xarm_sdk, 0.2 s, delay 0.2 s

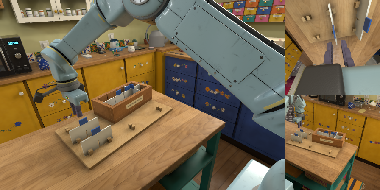R 636 231 991, -1 0 -100, -99 -16 1, 20. Base. Camera 102 328 1279, 72 -53 -44, -61 -79 -5
arm.set_servo_cartesian([636.1, 230.9, 990.6, 179.3, -0.1, -80.6])
arm.set_gripper_position(236)
base.move(0.0, 0.0, 0.0)

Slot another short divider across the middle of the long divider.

arm.set_servo_cartesian([633.6, 230.5, 972.1, 179.3, -0.1, -80.7])
base.move(0.0, 0.2, 0.0)
